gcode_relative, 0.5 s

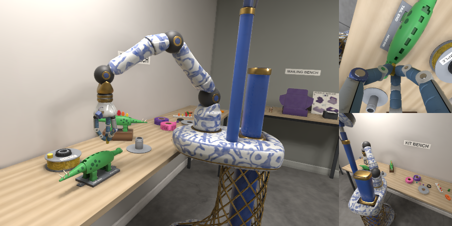R 448 339 148, -2 -2 -100, 96 -27 -1, 0, tips 0 -13 145, 5 3 146, -5 3 146. Base. Camera 34 1098 434, 20 -96 -20, -98 -21 6

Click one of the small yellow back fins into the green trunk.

G91 G1 X4.4 Y-0.5 Z-19.7 A0.4 B0.0 C0.5 S43.5
